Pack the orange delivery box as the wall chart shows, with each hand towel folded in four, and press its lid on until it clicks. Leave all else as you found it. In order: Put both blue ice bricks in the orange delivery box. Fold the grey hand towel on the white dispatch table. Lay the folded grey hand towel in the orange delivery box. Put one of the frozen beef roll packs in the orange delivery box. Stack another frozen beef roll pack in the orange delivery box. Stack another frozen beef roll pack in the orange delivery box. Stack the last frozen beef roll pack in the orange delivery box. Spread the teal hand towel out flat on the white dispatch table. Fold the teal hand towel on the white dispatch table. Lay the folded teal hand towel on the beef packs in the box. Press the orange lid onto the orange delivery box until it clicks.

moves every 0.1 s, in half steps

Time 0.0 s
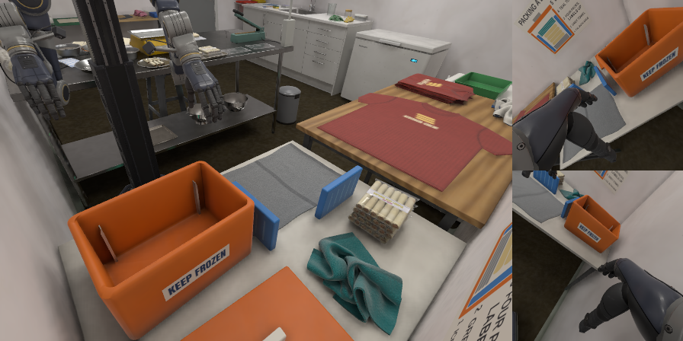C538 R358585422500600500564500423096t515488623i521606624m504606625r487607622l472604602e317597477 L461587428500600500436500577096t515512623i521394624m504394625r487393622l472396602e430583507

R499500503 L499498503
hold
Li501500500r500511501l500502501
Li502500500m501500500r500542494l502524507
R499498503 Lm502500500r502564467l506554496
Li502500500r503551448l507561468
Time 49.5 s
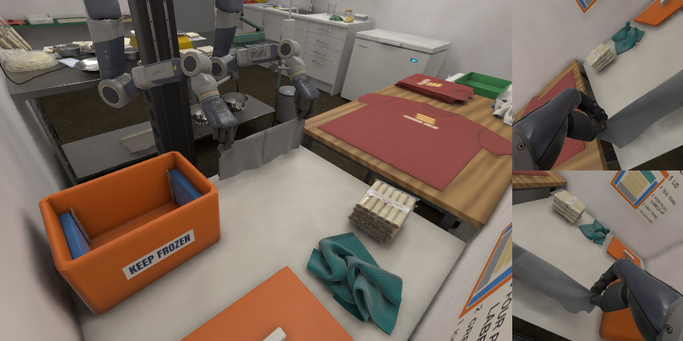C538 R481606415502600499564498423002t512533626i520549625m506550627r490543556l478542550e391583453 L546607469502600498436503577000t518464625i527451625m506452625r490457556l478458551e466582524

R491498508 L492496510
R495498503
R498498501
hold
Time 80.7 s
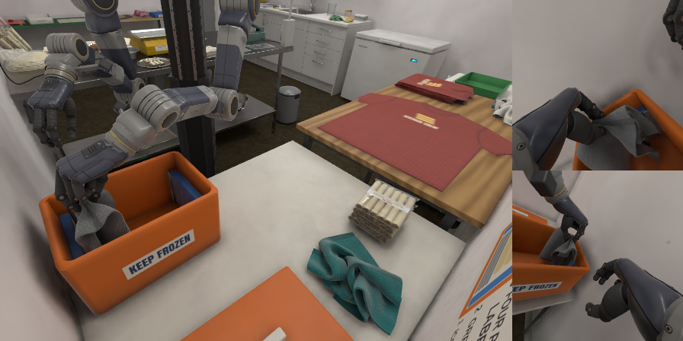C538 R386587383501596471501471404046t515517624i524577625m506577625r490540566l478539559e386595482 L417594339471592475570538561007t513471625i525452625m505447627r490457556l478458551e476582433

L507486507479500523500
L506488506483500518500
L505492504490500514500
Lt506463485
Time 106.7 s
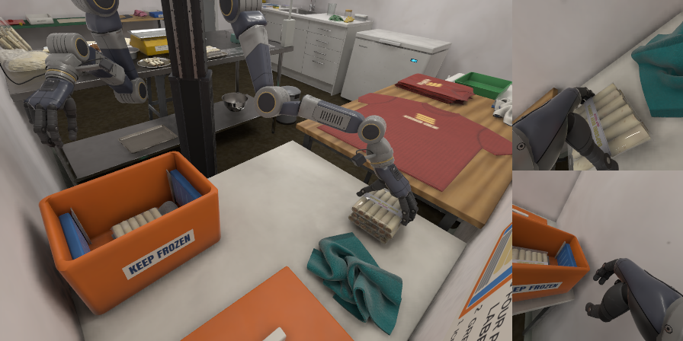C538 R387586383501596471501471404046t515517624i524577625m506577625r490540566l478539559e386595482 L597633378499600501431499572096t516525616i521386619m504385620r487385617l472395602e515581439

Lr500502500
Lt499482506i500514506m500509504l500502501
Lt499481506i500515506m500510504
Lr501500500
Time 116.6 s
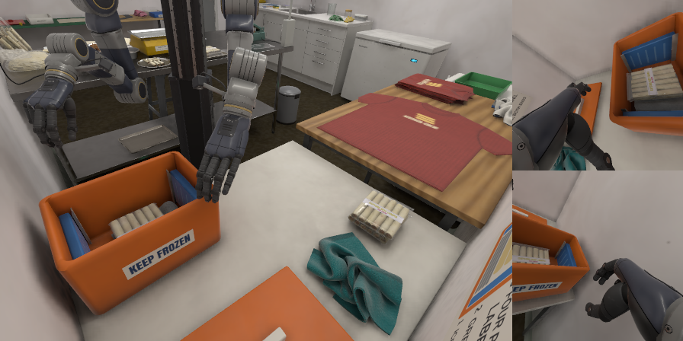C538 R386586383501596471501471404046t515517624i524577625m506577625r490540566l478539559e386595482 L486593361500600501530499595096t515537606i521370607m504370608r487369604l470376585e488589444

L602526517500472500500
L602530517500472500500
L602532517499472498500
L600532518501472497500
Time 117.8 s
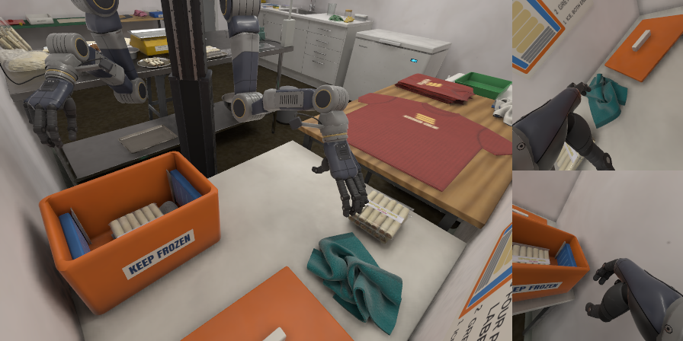C538 R386586383501596471501471404046t515517624i524577625m506577625r490540566l478539559e386595482 L554614372499600501466498594096t515537606i521370607m504370608r487369604l470376585e497590447

L600530518499472498500
L600530518501472497500
L600530518501472497500
L597528518499472498500
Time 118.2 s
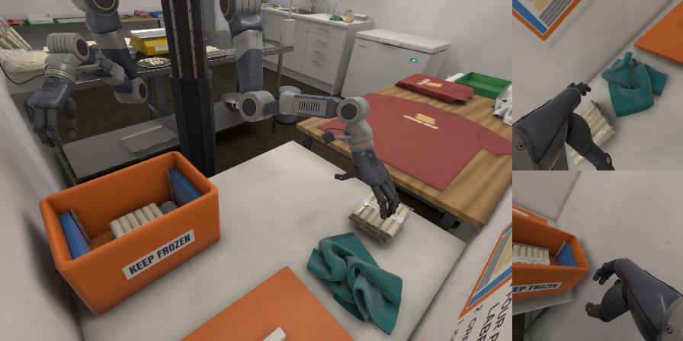C538 R386586383501596471501471404046t515517624i524577625m506577625r490540566l478539559e386595482 L577621375499600502446498584096t515537606i521370607m504370608r487369604l470376585e505586442

L591526515499474498500
L575522513499478498500
L557516511499484498500
L536508508499490498500
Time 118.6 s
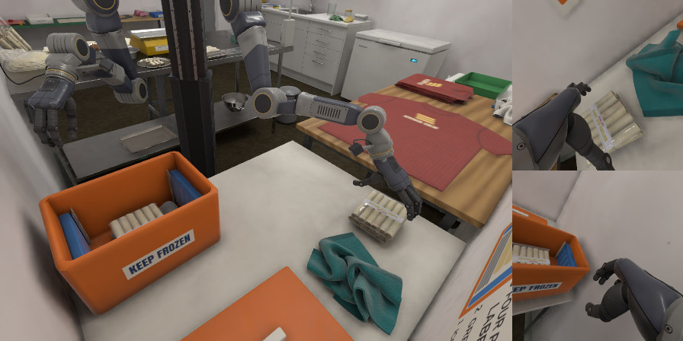C538 R387586383501596471501471404046t515517624i524577625m506577625r490540566l478539559e386595482 L594627378498600501433498574096t515537606i521370607m504370608r487369604l470376585e513581438

L519502504501494497500
L507500503
L501498502
hold
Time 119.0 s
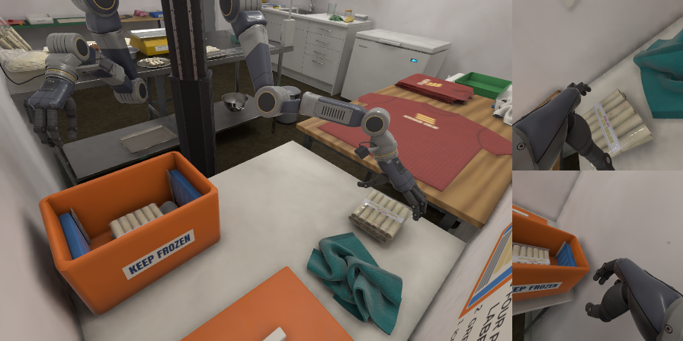C538 R386586383501596471501471404046t515517624i524577625m506577625r490540566l478539559e386595482 L597628379499600501431498572096t515537606i521370607m504370608r487369604l470376585e515580438

hold
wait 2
L496498501
L493496500
hold
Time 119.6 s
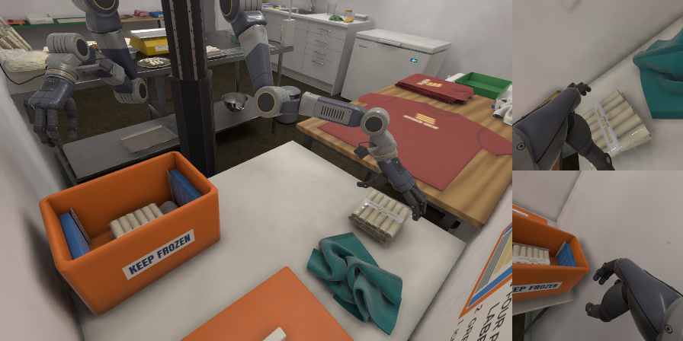C538 R387586383501596471501471404046t515517624i524577625m506577625r490540566l478539559e386595482 L596627378499600501431499573096t515537606i521370607m504370608r487369604l470376585e514580438

hold
hold
L499510503498496501500
L502524503498492501500
L502538503500492500500
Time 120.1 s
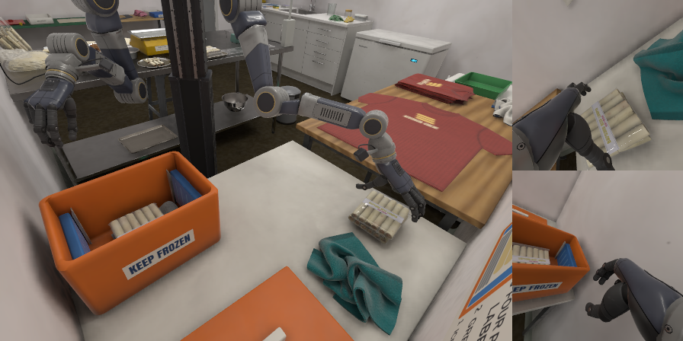C538 R386586383501596471501471404046t515517624i524577625m506577625r490540566l478539559e386595482 L597630379499600501429499571096t515537606i521370607m504370608r487369604l470376585e514580438

L501546502500492500500
L499538503
L498522504
L497508502
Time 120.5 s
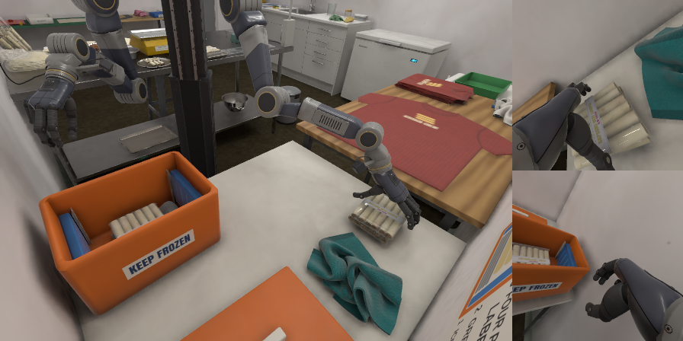C538 R387586383501596471501471404046t515517624i524577625m506577625r490540566l478539559e386595482 L597638379498600501427498568096t515537606i521370607m504370608r487369604l470376585e514581438

hold
L498498501
Lt500496504i500504504m500504504r500504504l501505505
Lt500489509i500512510m500512510r500512510l502511511
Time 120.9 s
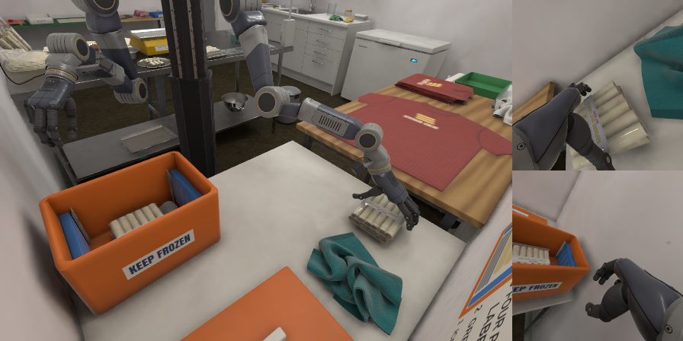C538 R386586383501596471501471404046t515517624i524577625m506577625r490540566l478539559e386595482 L597639379498600501427498568096t515535608i521372609m504372610r488371606l471380589e515581438

Lt500488510i500512510l502512511
Lt500490507i500513509m500512509r500512509
Lt500493504i500512507m500511508r500511508l500505503
Lt500499501i500502500m500499499r500505503l499498498
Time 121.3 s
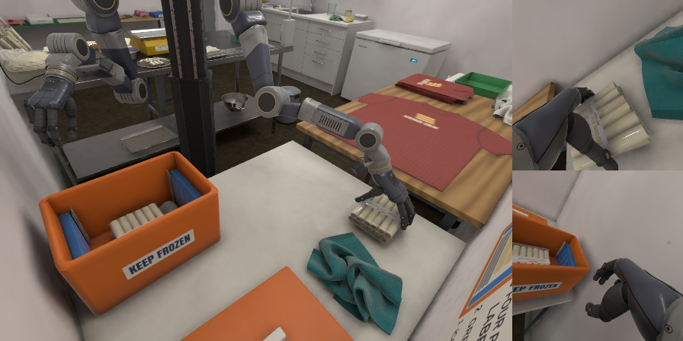C538 R386586383501596471501471404046t515517624i524577625m506577625r490540566l478539559e386595482 L597638379499600500427499568096t515525616i521385619m504386622r487384618l473394601e515580438

Lt500498500i500503500m500498497
Lt500490504i500505501m500498496r500499499
Lt500488505i500507503m500503500r500502501
Lt500487505i500511505m500508503l499499499
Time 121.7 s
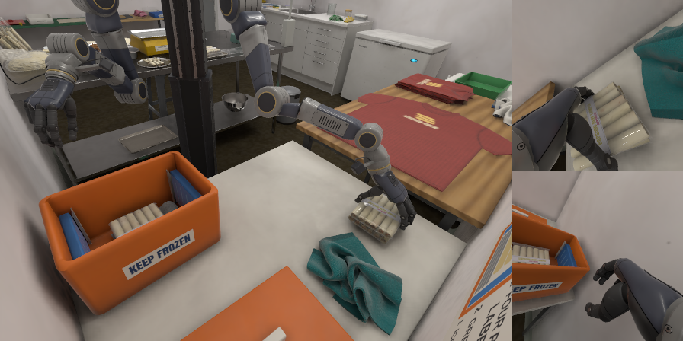C538 R386586383501596471501471404046t515517624i524577625m506577625r490540566l478539559e386595482 L597639379499600501427498568096t515523617i521385618m504384618r487383617l473392600e514581438

Lt500485506i500512506m500507504r500504501l499501501
Lt500484505i500514506m500507504l499502501
Lt499484505
L497498502i499513505r500502501
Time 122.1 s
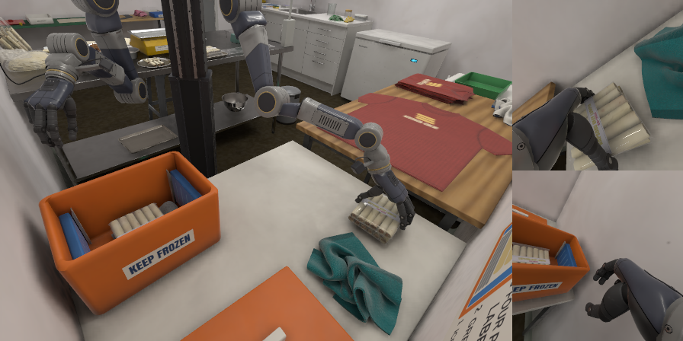C538 R386586383501596471501471404046t515517624i524577625m506577625r490540566l478539559e386595482 L597638379499600500427499568096t516523617i521385619m504386621r487384617l472395601e514581438

L497492502
L496482501502502499500
L486466500502506499500
L470452498500510500500
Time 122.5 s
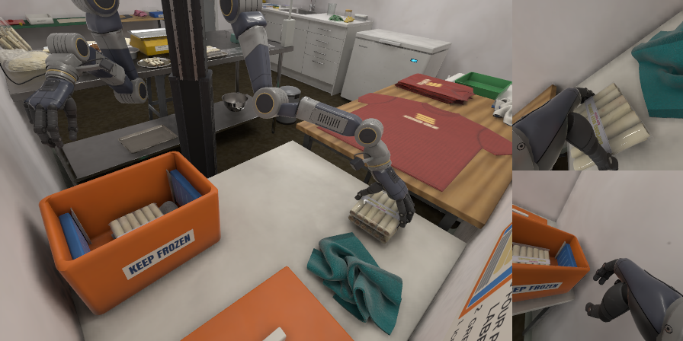C538 R387586382501596471501471404046t515517624i524577625m506577625r490540566l478539559e386595482 L595634378499600501429498570096t516522618i521385619m503385621r487384617l472394601e513581439

L451440494500516500500t497485504i500514505m501506501r501503501
L432436491500522500500
L419438489500526500500
L409442488500528500500
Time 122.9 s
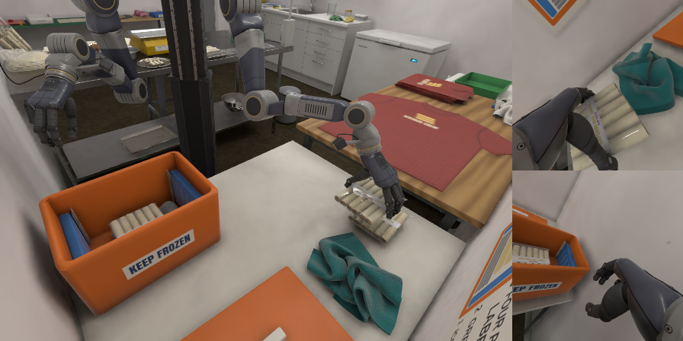C538 R386586383501596471501471404046t515517624i524577625m506577625r490540566l478539559e386595482 L580621376500600501442499581096t515522618i521384619m504385621r488384617l472394601e506585441

L405444486500530500500
L403446487501530502500
L404446488501530502500
L405444486498530501500
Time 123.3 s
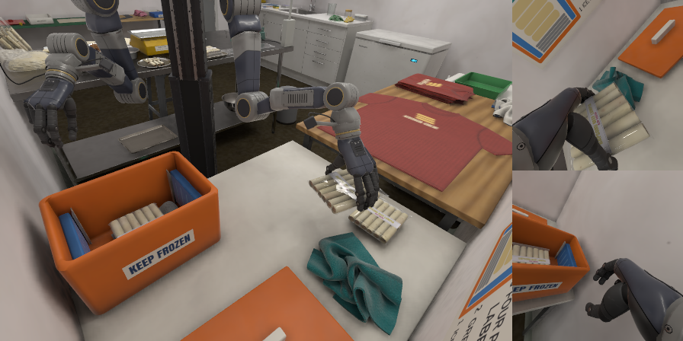C538 R386586383501596471501471404046t515517624i524577625m506577625r490540566l478539559e386595482 L559610373500600501462499592096t515522618i521384619m504385621r488384616l472394601e500588445

L405444486498530501500
L405444486501530502500t497486504i500513504l500501501
L405446486501530502500
L405446486500530500500
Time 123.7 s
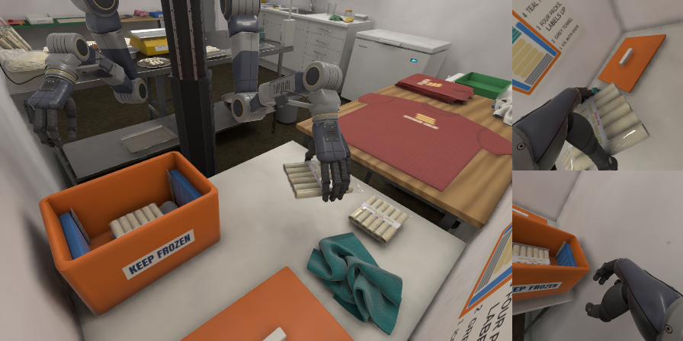C538 R386586383501596471501471404046t515517624i524577625m506577625r490540566l478539559e386595482 L538599369500600501484499599096t515522618i522385619m504385620r488384616l472394601e497589445

L403452487500530500500t497486504l500503502
L401460488501528502500
L399472487499528503500
L396482484498530501500
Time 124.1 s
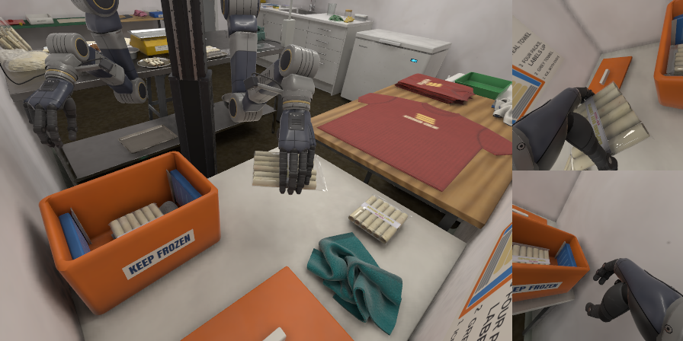C538 R386586383501596471501471404046t515517624i524577625m506577625r490540566l478539559e386595482 L516591366500600501506499600096t515522618i522385619m504385621r488384616l472395602e494589444

L395492485500530500500
L393498486500530500500
L393502486501530502500
L393502486501528502500e474498493
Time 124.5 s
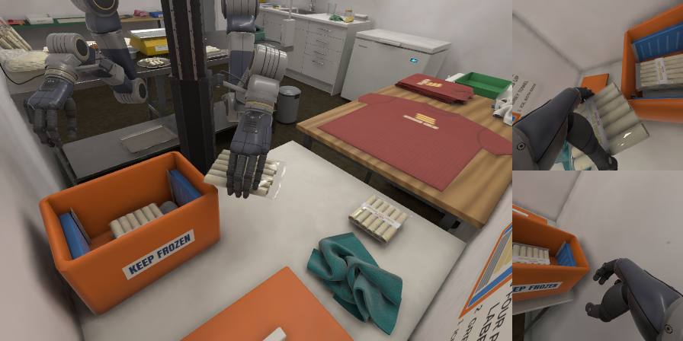C538 R386586383501596471501471404046t515517624i524577625m506577625r490540566l478539559e386595482 L493592362500600502529498596096t515522618i522385619m504385621r488384616l472395602e490589443

L393502486498528501500
L393504486498530501500
L393504486500530500500
L395506485500528500500t497487504i499512505m500506501l500503502
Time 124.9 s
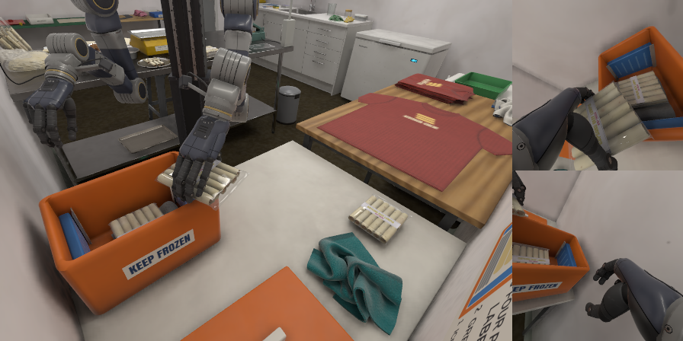C538 R386586383501596471501471404046t515517624i524577625m506577625r490540566l478539559e386595482 L469593359501600502549498587096t515522618i522385619m504385621r488384616l472395602e485588441

L395506485498528501500
L395508485498530501500
L399508487500528500500
L407506489500526500500
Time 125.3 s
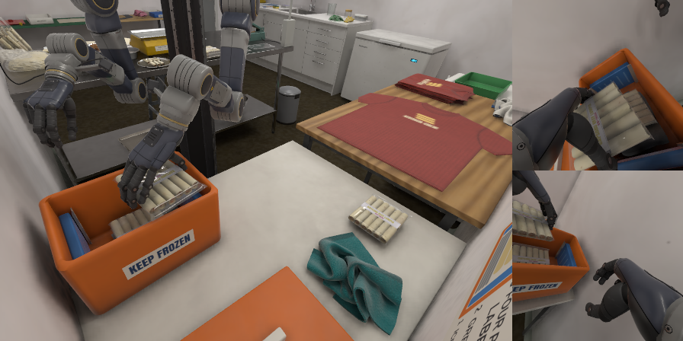C538 R386587383501596471501471404046t515517624i524577625m506577625r490540566l478539559e386595482 L446596355502600502567498574096t515522618i521385619m504385621r488384617l472396603e480584436

L422504491498522501500
L441502493498516501500
L462500496498510501500
L481500500498506501500
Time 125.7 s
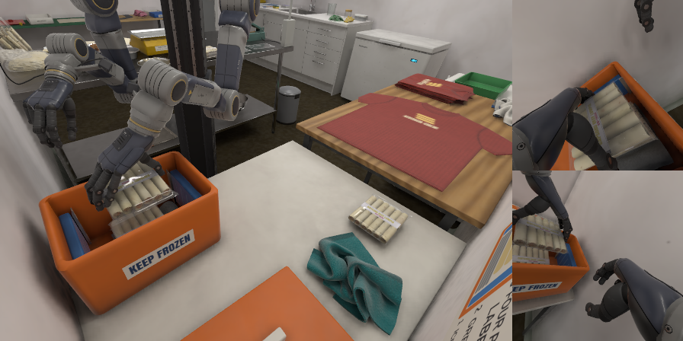C538 R386587383501596471501471404046t515517624i524577625m506577625r490540566l478539559e386595482 L434596353502600501575498566096t515522618i521385619m504385621r488384617l472396603e477581432

L494498502
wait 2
L501498502t498487504i500511504m500505501r500502501l501503502
hold
L501504502
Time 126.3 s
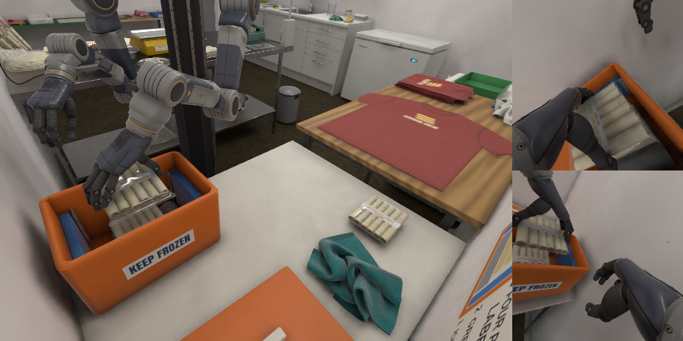C538 R386587383501596471501471404046t515517624i524577625m506577625r490540566l478539559e386595482 L434597353501600501575499566096t515522618i521385619m504385621r488384617l472396603e476581432

L501512502500502500500
L500532500
L502548499500502500500
L501564502
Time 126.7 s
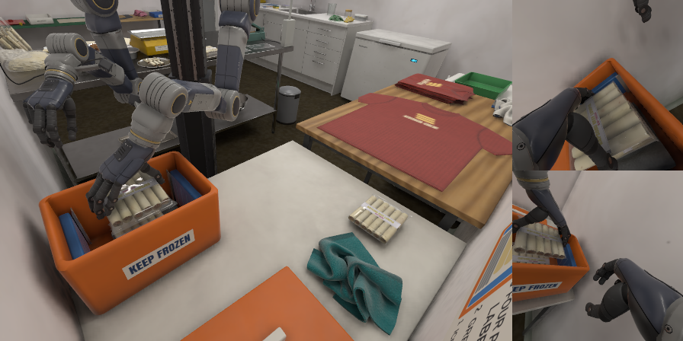C538 R386587383501596471501471404046t515517624i524577625m506577625r490540566l478539559e386595482 L434604353501600501576498565096t515522618i521385619m504385621r488384617l472396603e477583434

L501574502
L501574502
L501570502
L501558502
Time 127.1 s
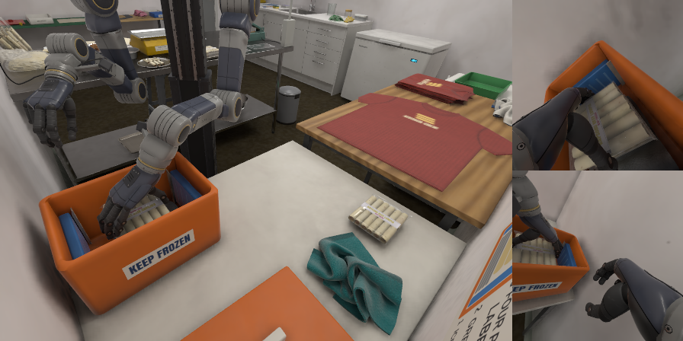C538 R386587383501596471501471404046t515517624i524577625m506577625r490540566l478539559e386595482 L434620353501600501576498565096t515522618i521385619m504385621r488384617l472397603e478585438

L499544503
L499528503
L499516503t502490504i500508503m500504501l500502501
L501506502t498497501i500503501m500501500r500501500l500501500
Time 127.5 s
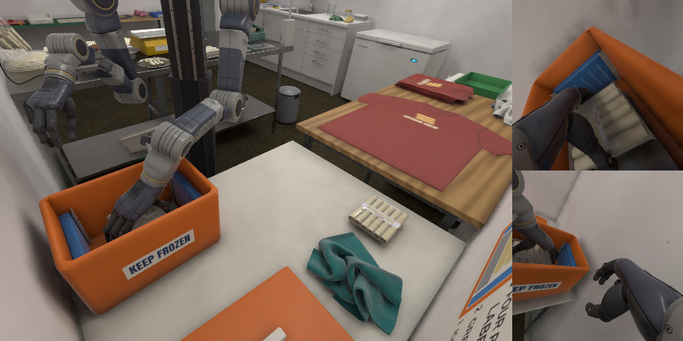C538 R386587383501596471501471404046t515517624i524577625m506577625r490540566l478539559e386595482 L434628353501600501576498565096t516523618i521385619m504385621r488384617l472396603e479586439

Lt499501499i500499499m500499499r500499499l500499500
Lt499502498i500498498m500497498r500497498l500498499
Lt500503498i500497498m500497498r500496498l500497498
Lt501504497i500496497m500496497r500495497
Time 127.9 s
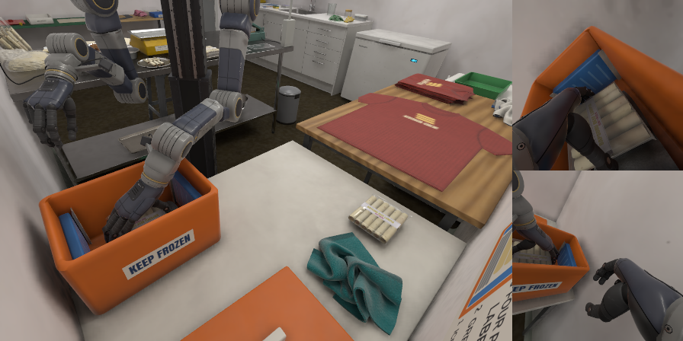C538 R386587383501596471501471404046t515517624i524577625m506577625r490540566l478539559e386595482 L434628353501600501576499565096t516525616i521383617m504383619r488381615l472393601e479586440

Lt499508493i500491493m500491493r500493494l499487489
Lt499506495i500493494r500494494l498485487
Ll499488490
hold
